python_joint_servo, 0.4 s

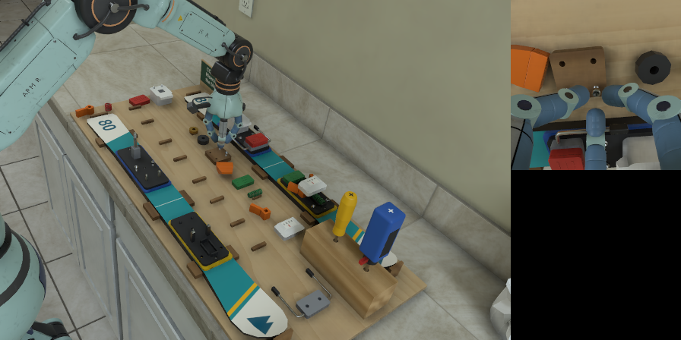R joints -5 34 82 0 57 -49, 561 51 55, 0 1 -100, 58 81 1, 14, tips 0 -15 146, 13 7 146, -13 7 147. Torso joints 279. Base. Camera -33 -741 750, 53 58 -62, 80 -59 13
arm.servo_j([-0.086, 0.596, 1.424, -0.005, 0.987, -0.858])
arm.gripper.move(0.014)
arm.move_thumb(0.000, -0.015, 0.146)
arm.move_index(0.013, 0.007, 0.146)
arm.move_middle(-0.013, 0.007, 0.147)
torso.move(0.279)
base.move(0.000, 0.000, 0.000)

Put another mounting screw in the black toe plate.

arm.servo_j([-0.090, 0.619, 1.428, -0.012, 0.964, -0.850])
arm.move_index(0.013, 0.008, 0.146)
